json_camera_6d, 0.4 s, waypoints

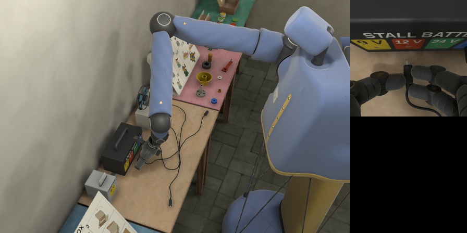R -158 210 1805, -36 52 78, 42 -66 63, 5, tips 0 -16 159, 15 12 162, -15 11 160. Base. Camera 1501, 0 -69 -73
{"arm": {"position": [-0.158, 0.210, 1.805], "rotation": [-0.837, -0.547, -0.022, 0.415, -0.660, 0.627], "gripper": 0.005, "thumb": [0.000, -0.016, 0.159], "index": [0.015, 0.012, 0.162], "middle": [-0.015, 0.011, 0.160]}, "base": [0.000, 0.000, 0.000]}

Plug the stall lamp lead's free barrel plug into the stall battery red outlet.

{"arm": {"position": [-0.164, 0.208, 1.806], "rotation": [-0.847, -0.531, -0.001, 0.414, -0.662, 0.625], "gripper": 0.000, "thumb": [0.000, -0.004, 0.152], "index": [0.015, 0.000, 0.155], "middle": [-0.015, 0.002, 0.155]}, "base": [0.000, 0.000, 0.000]}
